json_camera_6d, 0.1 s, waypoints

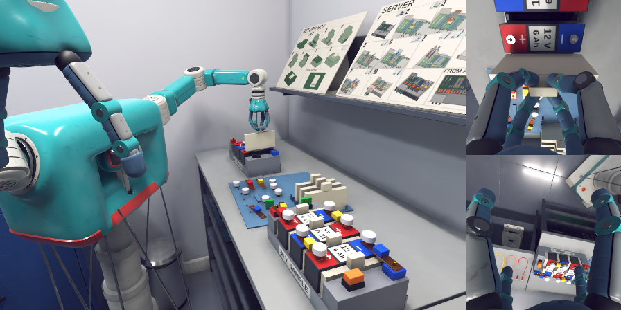R -145 4 220, 6 94 33, 27 -33 90, 126, tips 0 -73 123, 72 0 123, 0 72 123, -72 0 123. L 118 -120 1165, 7 94 33, 49 -32 81, 17, tips 0 15 122, 16 0 122, 0 -15 122, -15 0 122. Base. Camera 1341, -7 -94 -32
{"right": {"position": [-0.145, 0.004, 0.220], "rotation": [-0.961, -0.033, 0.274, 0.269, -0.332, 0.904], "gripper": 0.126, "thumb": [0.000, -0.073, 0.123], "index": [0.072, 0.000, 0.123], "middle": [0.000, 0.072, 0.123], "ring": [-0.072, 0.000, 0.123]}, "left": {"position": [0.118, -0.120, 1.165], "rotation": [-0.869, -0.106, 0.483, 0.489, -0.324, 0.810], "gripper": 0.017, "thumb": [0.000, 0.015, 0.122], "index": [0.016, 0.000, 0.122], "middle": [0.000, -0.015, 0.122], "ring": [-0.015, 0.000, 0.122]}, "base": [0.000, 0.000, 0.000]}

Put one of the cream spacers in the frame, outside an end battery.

{"right": {"position": [-0.145, 0.004, 0.220], "rotation": [-0.961, -0.033, 0.274, 0.269, -0.332, 0.904], "gripper": 0.126, "thumb": [0.000, -0.073, 0.123], "index": [0.072, 0.000, 0.123], "middle": [0.000, 0.072, 0.123], "ring": [-0.072, 0.000, 0.123]}, "left": {"position": [0.115, -0.119, 1.164], "rotation": [-0.868, -0.086, 0.489, 0.489, -0.325, 0.810], "gripper": 0.003, "thumb": [0.000, -0.003, 0.110], "index": [-0.012, 0.000, 0.103], "middle": [0.000, 0.013, 0.103], "ring": [0.014, 0.000, 0.103]}, "base": [0.001, 0.000, 0.000]}
